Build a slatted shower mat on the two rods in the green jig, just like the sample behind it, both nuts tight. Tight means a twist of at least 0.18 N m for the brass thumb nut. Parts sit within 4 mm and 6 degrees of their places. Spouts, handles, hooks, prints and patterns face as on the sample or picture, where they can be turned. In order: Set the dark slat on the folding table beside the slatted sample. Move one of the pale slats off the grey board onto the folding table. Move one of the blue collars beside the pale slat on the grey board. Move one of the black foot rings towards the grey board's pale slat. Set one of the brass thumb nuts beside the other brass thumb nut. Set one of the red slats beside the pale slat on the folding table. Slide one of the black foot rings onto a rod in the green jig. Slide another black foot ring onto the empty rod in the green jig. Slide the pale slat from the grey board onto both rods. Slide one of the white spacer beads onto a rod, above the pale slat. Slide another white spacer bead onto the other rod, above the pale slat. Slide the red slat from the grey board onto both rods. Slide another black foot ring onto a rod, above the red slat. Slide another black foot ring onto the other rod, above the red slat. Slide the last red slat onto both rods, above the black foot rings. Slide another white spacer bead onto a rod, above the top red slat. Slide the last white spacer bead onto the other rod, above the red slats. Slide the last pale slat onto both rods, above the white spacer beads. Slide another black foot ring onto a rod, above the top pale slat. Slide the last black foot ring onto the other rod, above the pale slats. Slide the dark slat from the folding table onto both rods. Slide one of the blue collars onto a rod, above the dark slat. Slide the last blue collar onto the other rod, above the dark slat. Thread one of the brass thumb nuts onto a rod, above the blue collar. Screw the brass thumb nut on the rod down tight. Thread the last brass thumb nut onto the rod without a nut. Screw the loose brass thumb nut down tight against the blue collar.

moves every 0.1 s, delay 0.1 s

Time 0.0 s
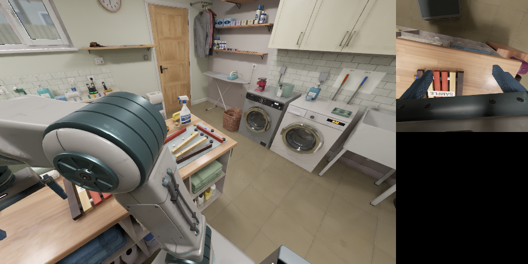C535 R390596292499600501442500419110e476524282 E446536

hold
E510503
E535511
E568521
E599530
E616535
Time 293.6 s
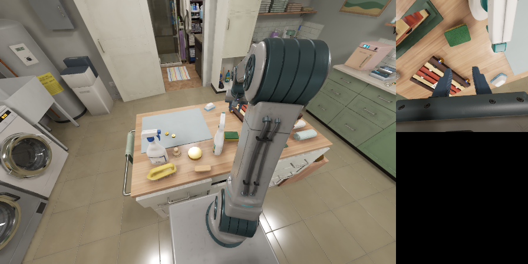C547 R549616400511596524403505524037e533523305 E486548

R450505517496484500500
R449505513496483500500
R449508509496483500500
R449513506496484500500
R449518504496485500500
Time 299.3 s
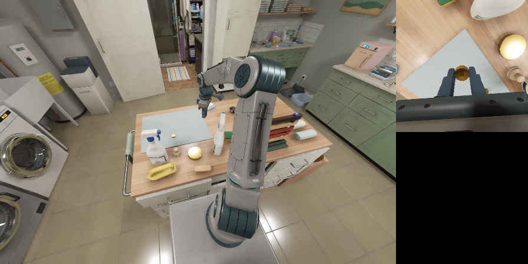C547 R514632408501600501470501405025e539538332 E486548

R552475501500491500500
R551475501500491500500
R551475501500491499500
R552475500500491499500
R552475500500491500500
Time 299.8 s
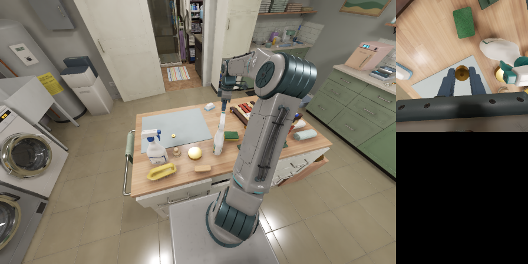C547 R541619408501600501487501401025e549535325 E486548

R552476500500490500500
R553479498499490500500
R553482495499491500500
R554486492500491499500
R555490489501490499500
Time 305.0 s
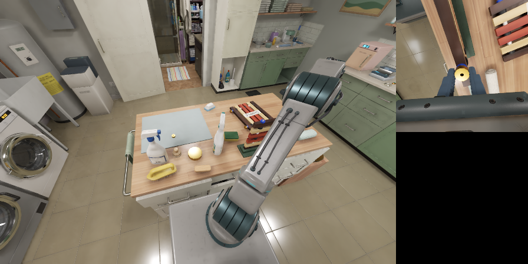C547 R633612388501600500494500600025e570545326 E486548

R499501500500553500500e495501505
R500501500500552500500
R500501500500552500500
R499501500500553500500
R499501501500553500500
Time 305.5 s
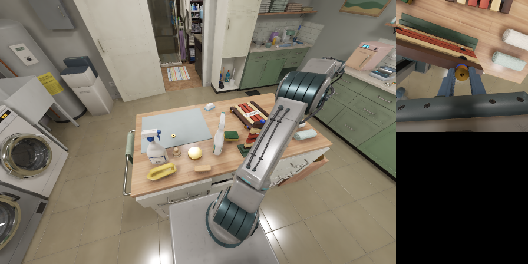C547 R633612388501600501584499554025e567546330 E486548

R499501500500552500500
R500501500500552500500
R500501500500553500500
R499501501500550500500
R500501501500531500500
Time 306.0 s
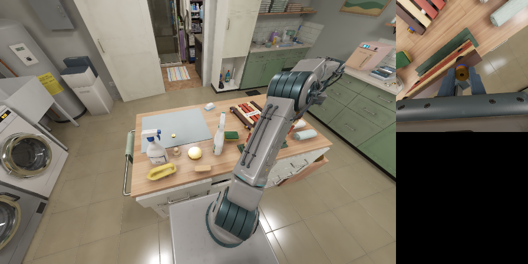C547 R633612388501600501592499461025e563547334 E486548

R500501500500511500500
R500501500
hold
hold
hold
R500501500500500500510
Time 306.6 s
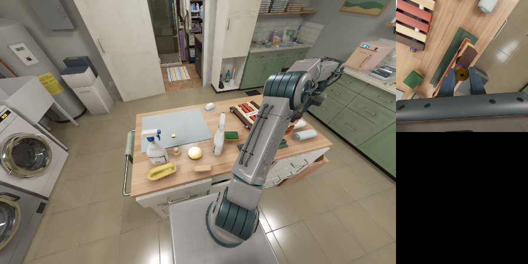C547 R633612388502600500577499437025e562548335 E486548

R500501500500500500507
hold
R500500500
R500500500500496500500
R500500500500477500500
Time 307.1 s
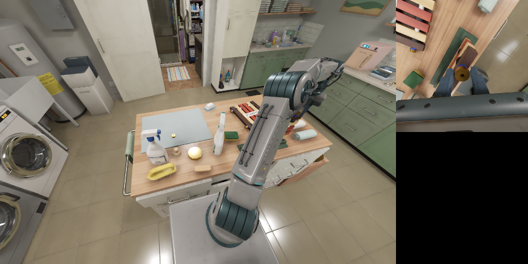C547 R633613388501600500578499437032e562548335 E486548

R500500500500456500500
R500499499500446500500
R500499500500444500500
R500500500500444500500
R500500500500444500500
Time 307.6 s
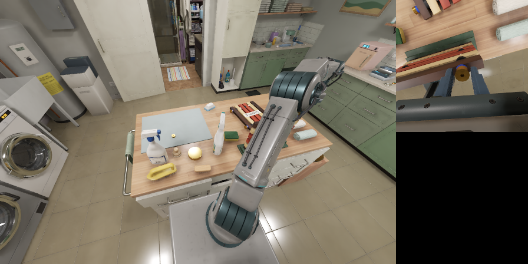C547 R633612388501600500600499505032e564546332 E486548

R500500500500444500500e511497490
R500500500500444500500
R501499500500444500500
R500500500500444500500
R500500500500445500500
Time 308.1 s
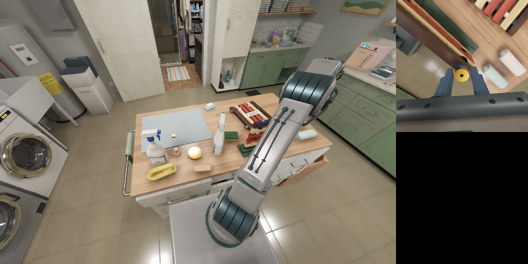C547 R633613388501600501537499593032e569545327 E486548

R499500500500445500500
R500500500500444500500
R500500500499444500500
R500500500499444500500
R500500500500444500500
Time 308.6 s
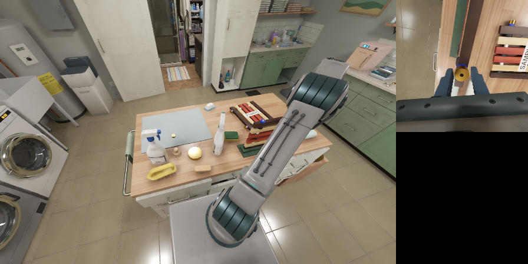C547 R633613388501600500440501580032e573545324 E486548

R500500500500444500500
R499500500500444500500
R499501500500444500500
R500500500500444500500
R500500500500444500500e511503492
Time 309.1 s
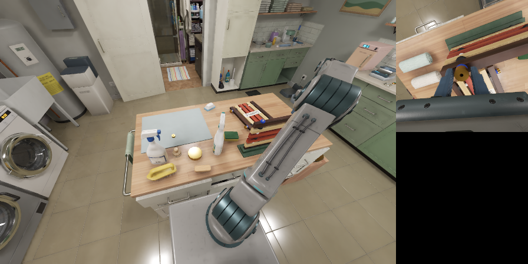C547 R633613388501600500401501489032e577545321 E486548

R500500500500445500500
R500500499500445500500
R500499500500444500500
R500500500500444500500
R500500500500444500500
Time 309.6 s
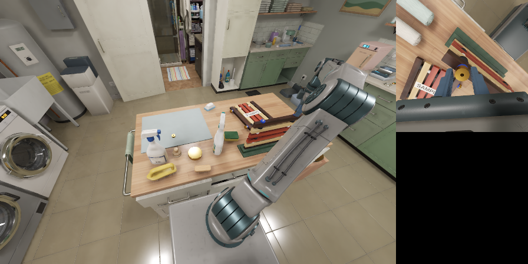C547 R633613388501600500448501414032e582546317 E486548

R499500499500444500500
R499500500500444500500
R500500500500444500500
R501500500500448500500
R500500500500467500500
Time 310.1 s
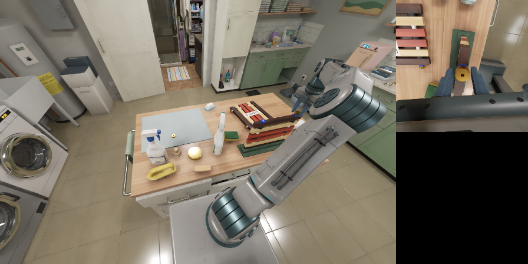C547 R633613388501600500555499417032e586548314 E486548

R500500500500488500500
hold
hold
R500499500500500500485
hold
R499500500
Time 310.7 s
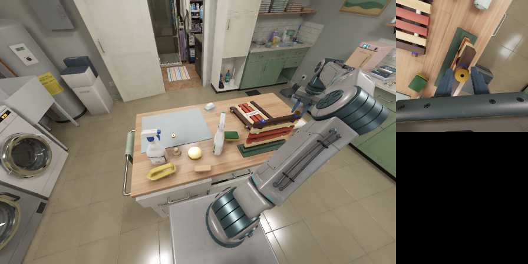C547 R633613388501600500571499429024e587549313 E486548

hold
R499500500500513500492
R499500500500534500500
R499500500500550500500e495497504
R499500500500555500500
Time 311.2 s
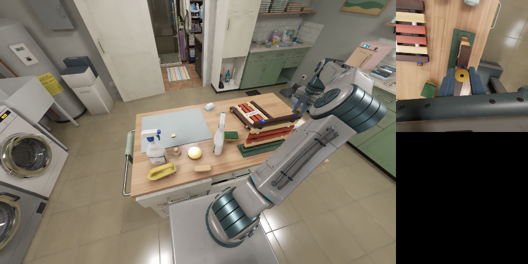C547 R633613388501600500544499410024e586548314 E486548

R499500500500556500500
R499500500500556500500
R500500501500556500500
R500500500500556500500
R500500500500556500500
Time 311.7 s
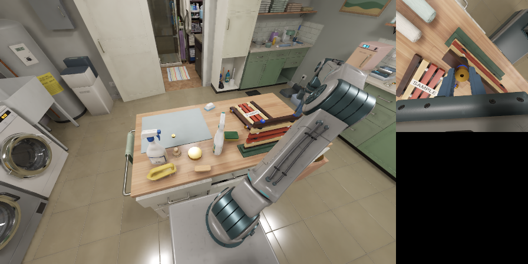C547 R633613388501600500446500416024e582547317 E486548

R500500500500556500500
R500500500500556500500
R500500500500556500500
R500500500500556500500
R500500500500556500500
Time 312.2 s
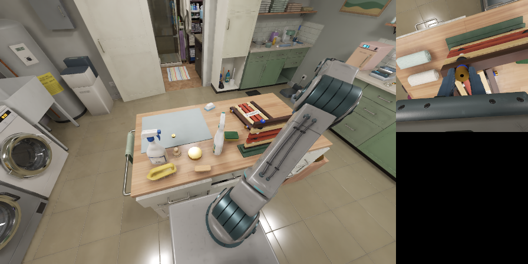C547 R633613388501600500400501503024e577545321 E486548

R500500500500556500500e495500505
R500500500500556500500
R500500500500556500500
R500500500500556500500
R500500500500556500500
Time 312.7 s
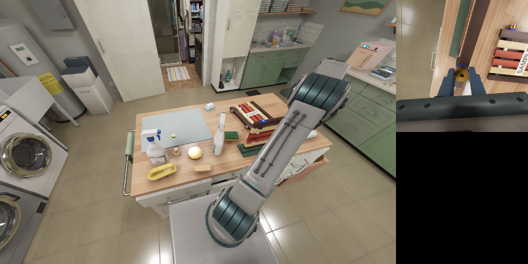C547 R633613388501600500442500582024e573545324 E486548

R500500500500556500500
R500500500500555500500
R500500500500555500500
R500500500500556500500
R500500500500556500500
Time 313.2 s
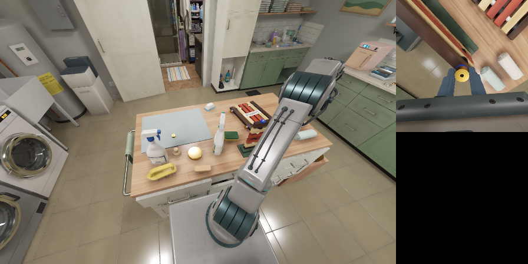C547 R633613388501600500549499587024e569545328 E486548

R500500500500556500500
R500500500500556500500
R500500500500556500500e495501506
R500500500500556500500
R500500500500556500500
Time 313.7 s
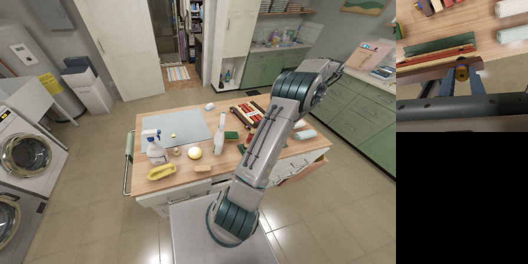C547 R633613388501600500600499502024e565547332 E486548

R499500500500556500500
R499500500500543500500
R499500500500522500500
hold
hold
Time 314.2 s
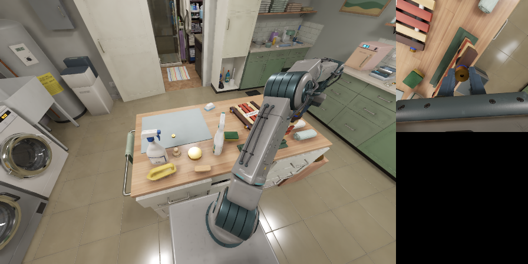C547 R633613388501600500577499436024e562548335 E486548

hold
R500500500500499500510
R500500500500499500507
R500500500500500500500
hold
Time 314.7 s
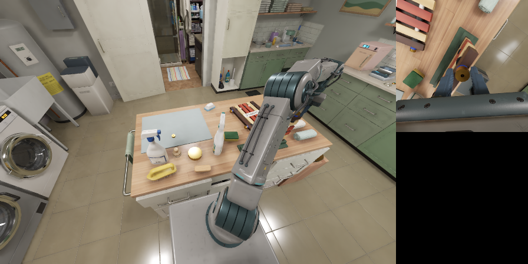C547 R633613388501600500578499437031e562548335 E486548

R500500499500488500500
R500500499500466500500
R500499499500450500500
R500499500500444500500
R500499500500444500500
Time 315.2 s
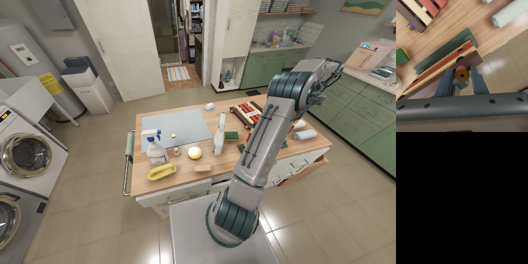C547 R633613388501600500599499485031e563547333 E486548

R500500500500444500500
R500500500500444500500
R500500500500444500500
R500500500500444500500
R500500500500444500500
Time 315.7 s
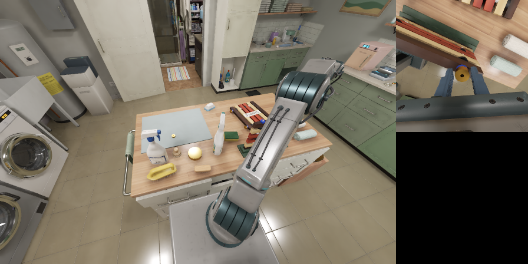C547 R633613388501600500564499577031e567546329 E486548

R500500500500445501500
R500500500500445501500
R500500500500444500500e511500491
R500499500500444500500
R500499500500444500500
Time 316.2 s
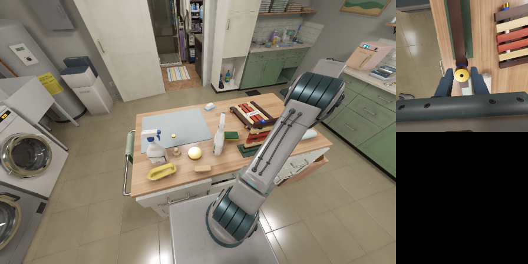C547 R633613388501600500467500594031e572545325 E486548

R500501500500444500500
R500501500500444500500
R500500500500444500500
R500500500500444500500
R500500500500444500500
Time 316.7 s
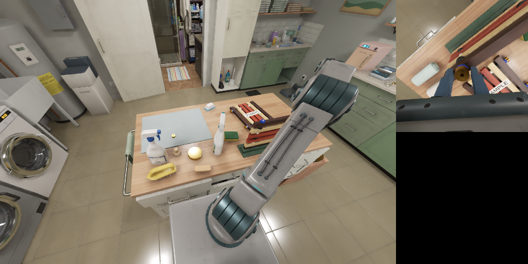C547 R633613388501600500402501520031e576545322 E486548

R500500500500444500500
R500500500500445500500
R499500500500445500500
R499500500500444500500
R500500500500444500500
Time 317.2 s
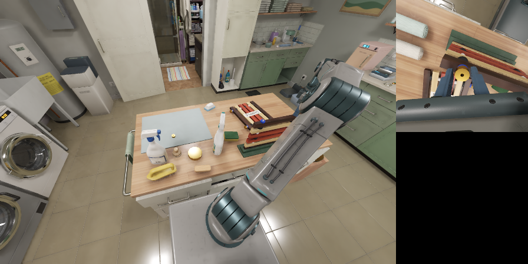C547 R633613388501600500425501434031e580546318 E486548

R500500500500444500500e511504491
R500500500500444500500
R500499499500444500500
R500499500500444500500
R499500500500444500500
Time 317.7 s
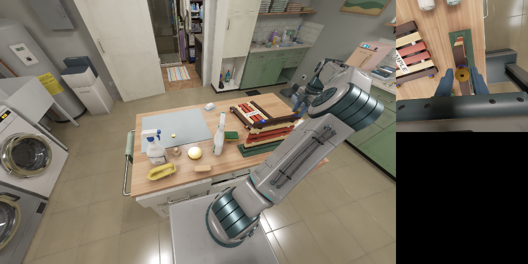C547 R633613388502600500528499404031e585548314 E486548

R500500500500457500500
R500500499500479500500
R500500500
hold
R500500500500500500500
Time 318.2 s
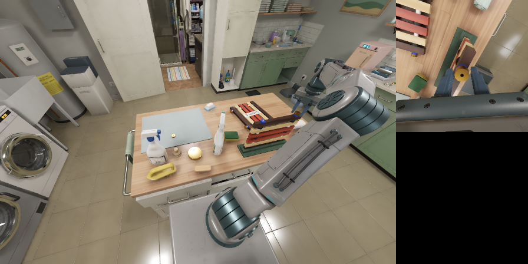C547 R633613388502600500571499429031e588549312 E486548

hold
hold
R500499500500500500483
hold
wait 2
R499500500500513500500
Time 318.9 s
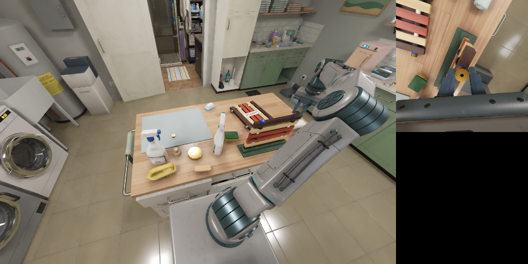C547 R633613388502600500571499429025e587549312 E486548

R499500500500534500500
R499500501500550500500
R500500501500555500500
R500500500500556500500
R500500500500556500500
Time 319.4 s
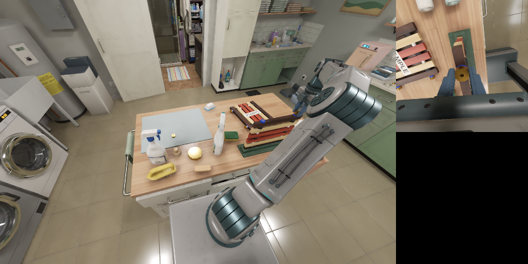C547 R633613388501600499505499400025e584548315 E486548

R500500500500556500500
R500500500500556500500e494498504
R500500500500556500500
R500500500500556500500
R500500500500556500500
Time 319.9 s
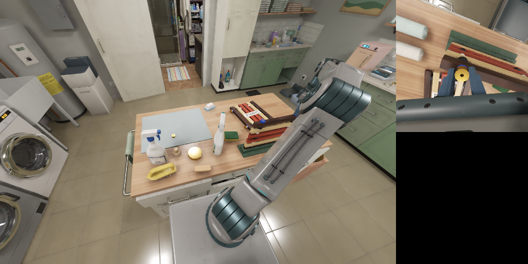C547 R633613388501600500417500445025e580546318 E486548

R500500500500556500500
R500500500500555500500
R500500500500555500500
R500500500500556500500
R500500500500556500500
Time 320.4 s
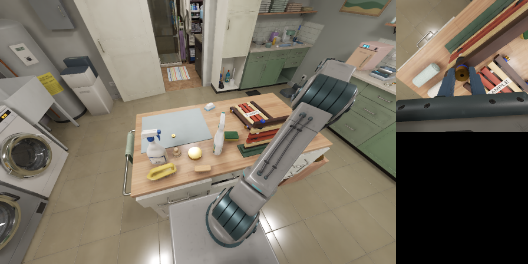C547 R633613388501600500409500542025e576545322 E486548

R500500500500556500500
R500500500500556500500
R500500500500556500500e495500505
R500500500500556500500
R500500500500556500500
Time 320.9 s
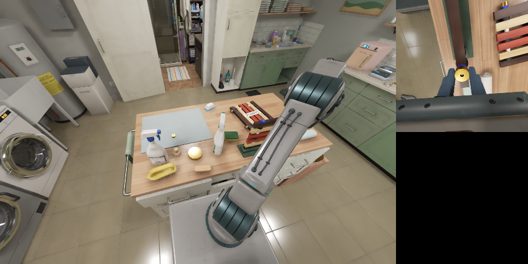C547 R633613388501600500490500599025e572545325 E486548

R500500500500556500500
R500500500500556500500
R500500500500556500500
R500500500500556500500
R500500500500556500500
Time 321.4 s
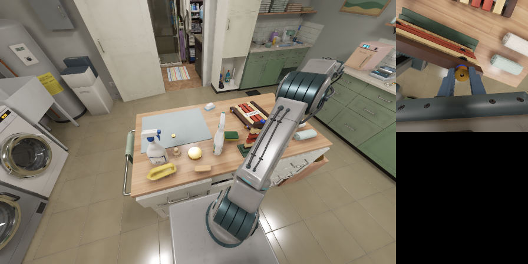C547 R633613388501600501580499560025e567546329 E486548

R500500500500556500500
R500500500500556500500
R499500500500555500500
R499500500500555500500
R499500500500544500500
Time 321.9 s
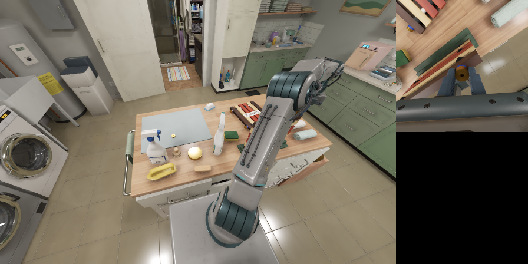C547 R633613388501600500593499463025e563547334 E486548

R500500500500522500500
hold
hold
R500500500500500500510
R500500500500500500507
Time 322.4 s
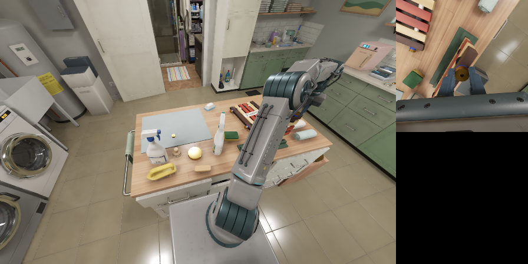C547 R633613388501600500578499437025e562548336 E486548

hold
hold
R500500500500496500500
R500500500500477500500
R500500500500457500500
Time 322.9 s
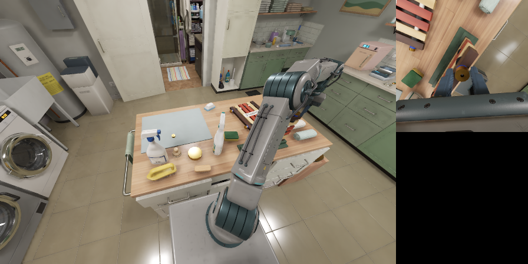C547 R633613388501600500581499442032e562548336 E486548

R500500499500446500500e509494489
R500500499500444500500
R500499500500444501500
R499500500500444501500
R500500500500444500500
